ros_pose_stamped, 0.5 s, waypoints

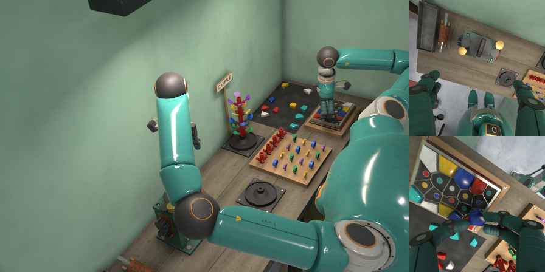R 235 -511 65, 1 0 -100, -32 95 -1, 21, tips 0 -20 129, 12 18 131, -12 17 131. L 501 79 308, 0 0 -100, 0 -100 0, 126, tips 0 75 145, 12 -74 147, -12 -74 147. Base. Camera 78 821 1080, 34 -70 -63, -93 -34 -13
right_pose: {position: {x: 0.2350, y: -0.5114, z: 0.0652}, orientation: {x: -0.162, y: 0.987, z: -0.003, w: 0.005}}
right_gripper: {position: 0.0207}
right_thumb: {thumb_x: 0.0000, thumb_y: -0.0205, thumb_z: 0.1294}
right_index: {index_x: 0.0115, index_y: 0.0176, index_z: 0.1307}
right_middle: {middle_x: -0.0115, middle_y: 0.0171, middle_z: 0.1307}
left_pose: {position: {x: 0.5005, y: 0.0786, z: 0.3078}, orientation: {x: 1.000, y: 0.002, z: -0.001, w: 0.001}}
left_gripper: {position: 0.1261}
left_thumb: {thumb_x: 0.0000, thumb_y: 0.0751, thumb_z: 0.1454}
left_index: {index_x: 0.0115, index_y: -0.0740, index_z: 0.1466}
left_middle: {middle_x: -0.0115, middle_y: -0.0740, middle_z: 0.1465}
base: {forward: 0.0000, left: 0.0000, turn_left: 0.000}

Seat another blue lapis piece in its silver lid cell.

right_pose: {position: {x: 0.2152, y: -0.5117, z: 0.0565}, orientation: {x: -0.122, y: 0.993, z: -0.001, w: 0.001}}
right_gripper: {position: 0.0061}
right_thumb: {thumb_x: 0.0000, thumb_y: -0.0155, thumb_z: 0.1270}
right_index: {index_x: 0.0115, index_y: 0.0126, index_z: 0.1285}
right_middle: {middle_x: -0.0115, middle_y: 0.0137, middle_z: 0.1291}
left_pose: {position: {x: 0.5005, y: 0.0783, z: 0.3075}, orientation: {x: 1.000, y: 0.001, z: 0.000, w: 0.000}}
base: {forward: -0.0001, left: 0.0001, turn_left: 0.000}
